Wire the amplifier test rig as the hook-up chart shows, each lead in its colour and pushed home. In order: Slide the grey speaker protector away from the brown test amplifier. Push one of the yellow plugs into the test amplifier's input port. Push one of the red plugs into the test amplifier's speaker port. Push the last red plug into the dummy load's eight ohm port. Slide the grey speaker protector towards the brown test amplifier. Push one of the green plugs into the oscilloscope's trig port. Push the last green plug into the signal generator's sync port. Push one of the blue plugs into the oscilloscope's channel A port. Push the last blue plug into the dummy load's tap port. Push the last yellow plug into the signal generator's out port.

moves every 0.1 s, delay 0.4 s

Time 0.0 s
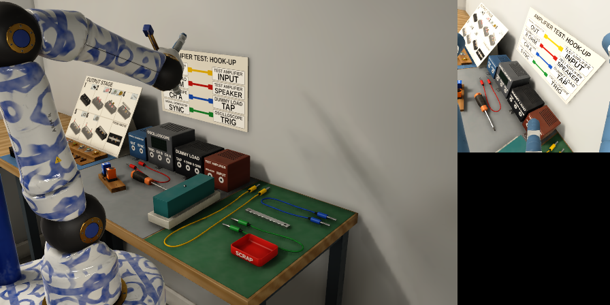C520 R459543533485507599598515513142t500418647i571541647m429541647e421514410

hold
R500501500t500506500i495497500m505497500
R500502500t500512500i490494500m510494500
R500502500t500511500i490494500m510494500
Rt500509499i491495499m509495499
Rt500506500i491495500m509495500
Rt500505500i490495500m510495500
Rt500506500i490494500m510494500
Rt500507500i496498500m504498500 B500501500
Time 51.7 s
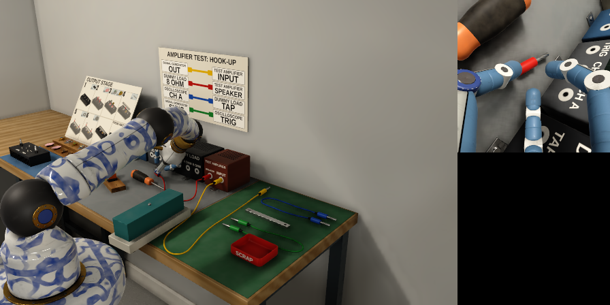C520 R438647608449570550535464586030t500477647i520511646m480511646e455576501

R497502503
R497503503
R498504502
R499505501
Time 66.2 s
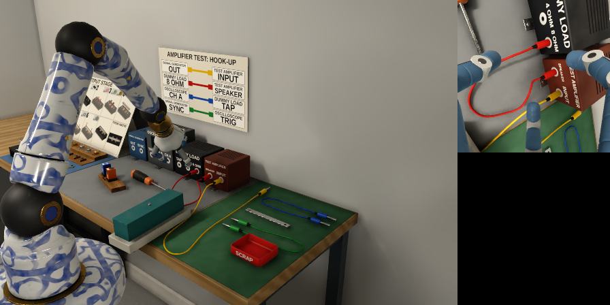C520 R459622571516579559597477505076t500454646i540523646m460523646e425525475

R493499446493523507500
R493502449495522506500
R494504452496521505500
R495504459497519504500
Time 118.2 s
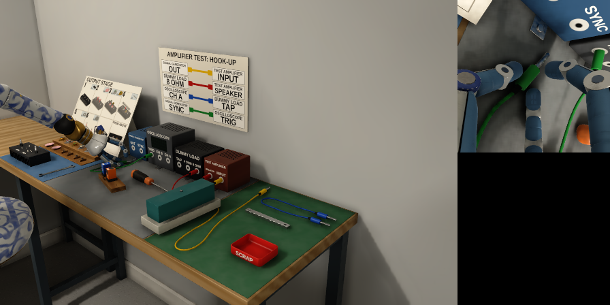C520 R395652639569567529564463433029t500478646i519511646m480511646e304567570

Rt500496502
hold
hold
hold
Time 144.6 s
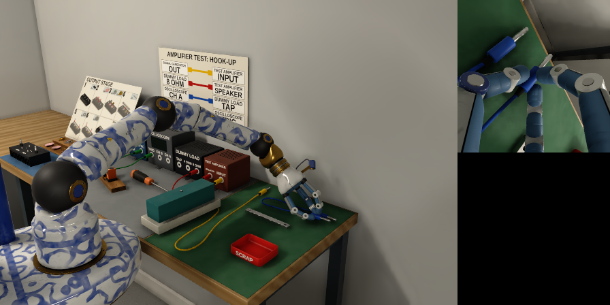C520 R562649524559567455473463411012t500486646i510506644m487509646e453576530

hold
hold
R500497500
R500493500
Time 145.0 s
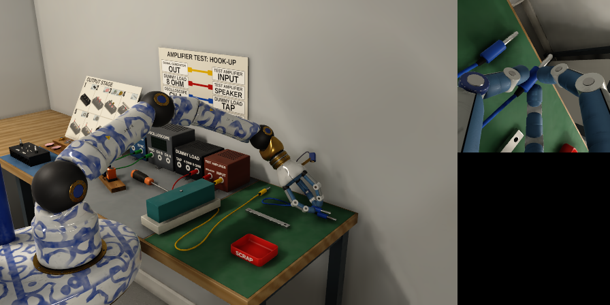C520 R562643524559567455473463411012t500486646i511506645m487509646e452572529

R501488500
R502484499499499500500
R503479499499497500500
R504474499499496499500
R505469499499495499500
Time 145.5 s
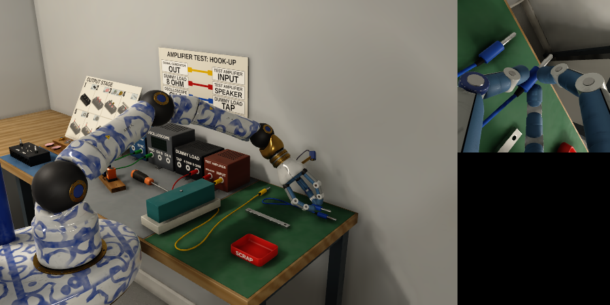C520 R562641524559567455473463411012t500486646i511506645m487509646e452572529

R506465500499494499500
R508459499499493498500
R509455498499492498500
R510451498499490498500
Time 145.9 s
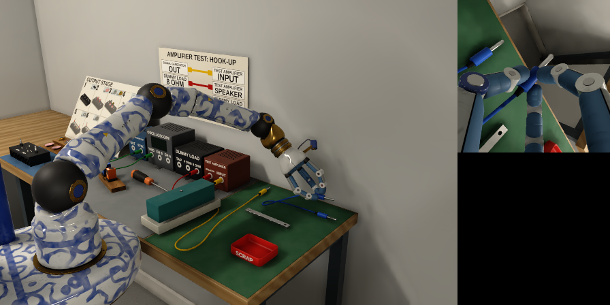C520 R563631524561566456477462410012t500486646i511506645m487509646e451567527

R511448499499489497500
R512447499499489497500
R512446498499488497500
R512446497499489497500
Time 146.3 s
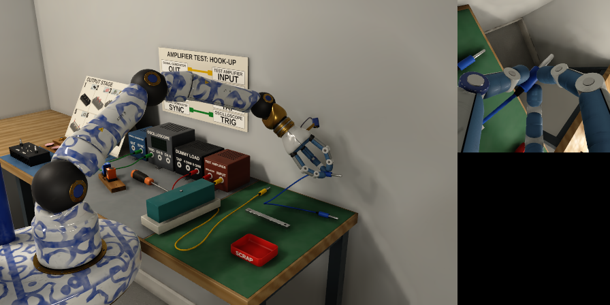C520 R567613524567564463487461409012t500486646i511506645m487509646e449557523

R511446498499490496500
R510446499499490496500
R508446499499491497500
R504447500500492497500
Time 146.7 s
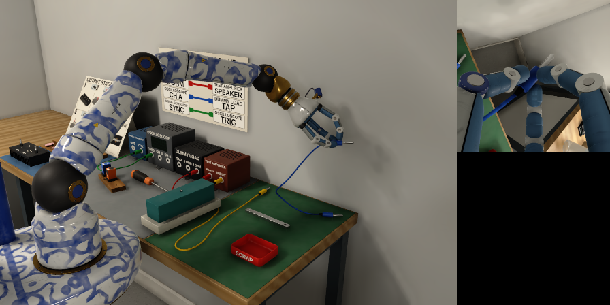C520 R572593523574561473499460408012t500486646i511506645m487509646e448545515

R500450501500492497500t500503499i499499500m503496499
R494452501500491498500i498499499m504496498
R490452502500491498500t500504499m504495498
R484454504500491498500t500505498i498498499m505495498
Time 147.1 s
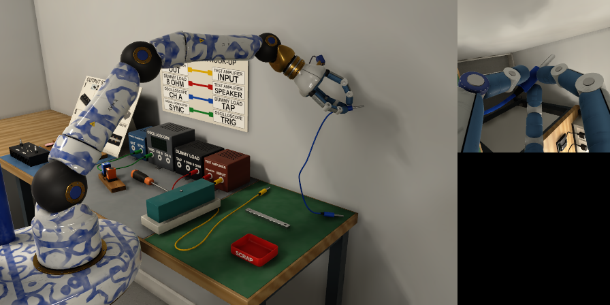C520 R576567523581557484512458410012t500486646i511506645m487509646e449538506

R480457505500491499500t500503499i500500501m502496499
R475462507500492499500t500502499i501501501m501497499
R471465510500492499500
R465469515500491500500
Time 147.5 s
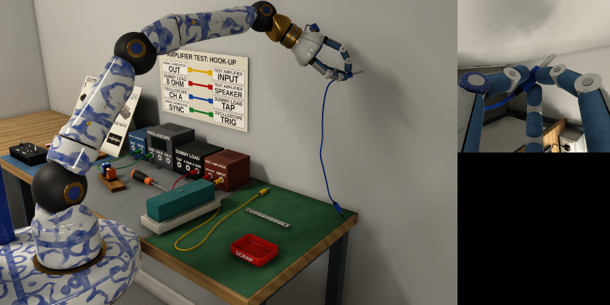C520 R573546524584554495522458412011t500486646i509506644m487508646e448532499

R462474517500490500500m502497498
R460478520500490500500
R459481522500490500500
R459485525500491500500t500503499i499499500m504497499
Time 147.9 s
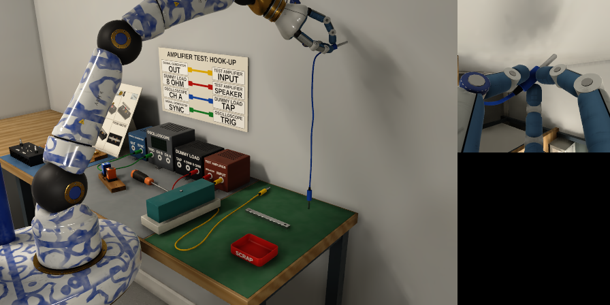C520 R562530529585553506532457416012t500486646i510506645m486508646e441525493

R458487527500492501500t500504498i499499499m504496498
R458490530500492501500t500503499m504497499
R458492532500492501500t500504498i499499499m504496498
R459493534500493500500t500503499
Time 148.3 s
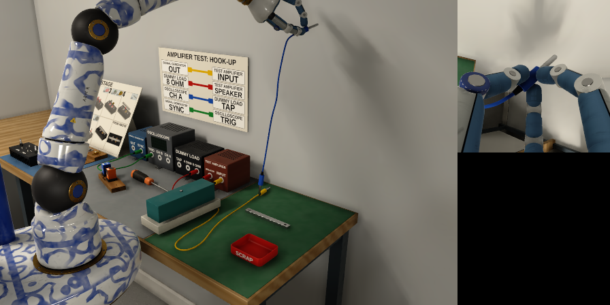C520 R544521538583552518544457421012t500486646i510506645m486508646e430519487

R460495534500494500500i501500501m503497499
R461495533500494500500
R463495530500494501500
R468496527500495501500m503496498
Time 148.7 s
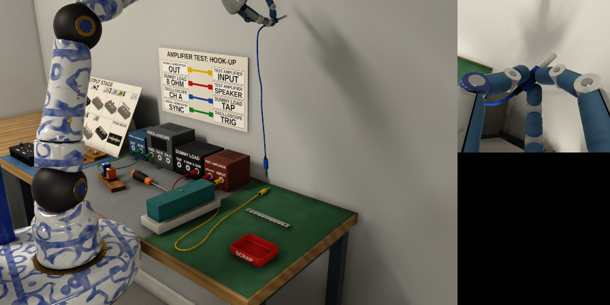C520 R526517551580553528553457427011t500486646i509505644m487508646e422516483

R472497525500495500500
R475497521500496500500
R478496517500497500500
R483497515500497500500
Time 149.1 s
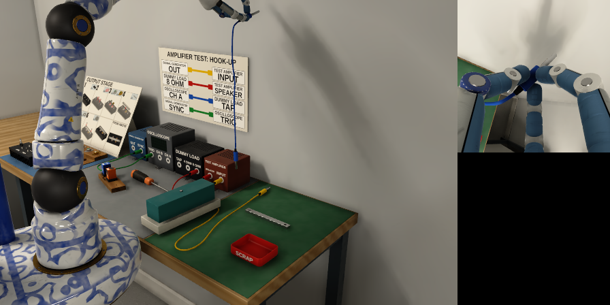C520 R510514565578553534559457432011t500486646i510505645m487509647e418516484

R487499512
R490499508501498501500
R493498505
R497499502500499500500
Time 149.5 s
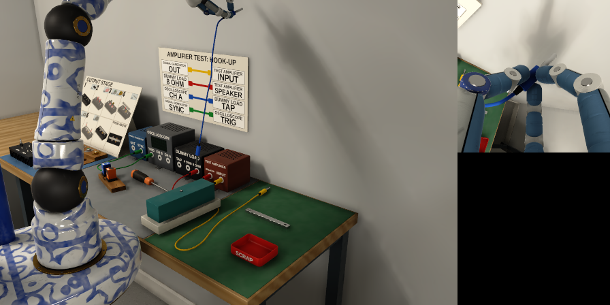C520 R499513574576553538563457435011t500486646i510505645m487508647e416517486

hold
hold
hold
hold
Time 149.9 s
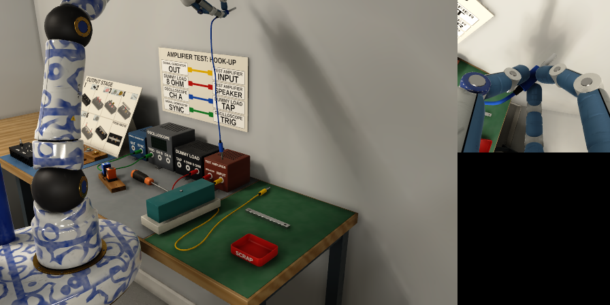C520 R495513577574553540565458436011t500486646i510505645m487508647e416517488

hold
hold
hold
hold
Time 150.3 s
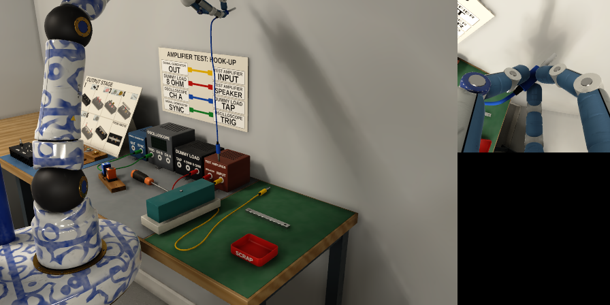C520 R495513578574553540565458437011t500486646i510505645m487508647e415517488

hold
hold
hold
hold
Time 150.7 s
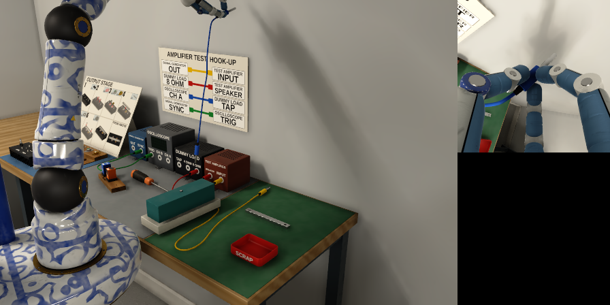C520 R495513578574553540565458437011t500486646i510505645m487508647e415517488

B496502500
B489506500
B482511500
B475515500
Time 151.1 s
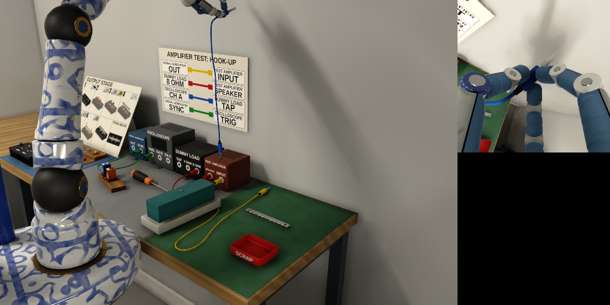C520 R495513578574553540565458437011t500486646i510505645m487508647e415517488

B469518500
B465520500
B463522500
B460524500
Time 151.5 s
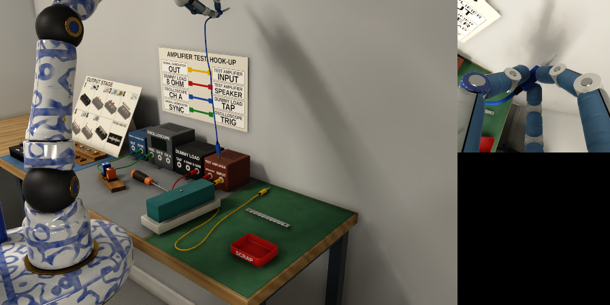C520 R489513577574553540565458437011t500486646i510505645m487508647e411517488

B460524500
B462523500
B465521500
B469518500
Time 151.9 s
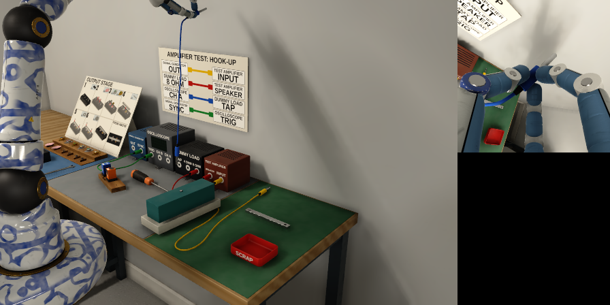C520 R471513576574553540565458437011t500486646i510505645m487508647e394517487

B474515500
B481511500
B488507500
hold
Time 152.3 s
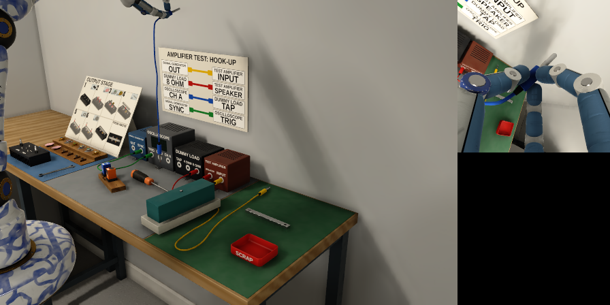C520 R454513576575553540565457437011t500486646i510505645m487508647e375517486

hold
hold
hold
hold
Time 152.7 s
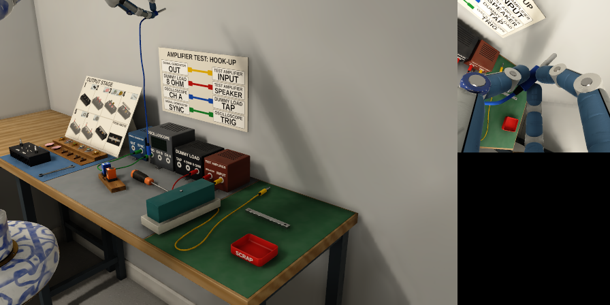C520 R444513575575553540565457437011t500486646i510505645m487508647e365517485

hold
hold
hold
hold
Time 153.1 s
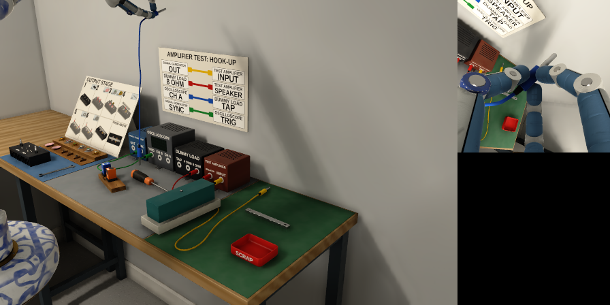C520 R444513575574553540565458437011t500486646i510505645m487508647e365517485

hold
hold
hold
R501503500
